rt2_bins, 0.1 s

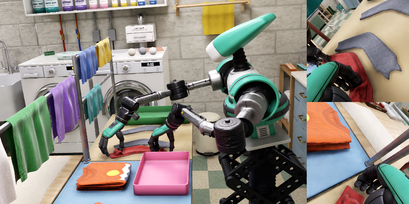R 647 117 24, 0 1 -100, 88 47 0, 45, tips 15 17 124, 21 77 125, 4 77 125, -12 77 122, -27 79 109. L 425 120 24, 0 0 -100, -87 49 0, 51, tips 15 -13 125, 21 -80 125, 4 -80 126, -13 -80 121, -28 -82 109. Base. Camera 369 1550 675, 6 -96 -29, -100 -4 -8

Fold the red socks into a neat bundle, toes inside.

0 128 128 128 128 128 128 135 128 128 128 128 128 128 128 128 128 128 128 128 128 128 128 128 129 128 128 128 128 118 128 128 128 128 128 128 128 128 128 128 128 128 128 128 128 128 128 128
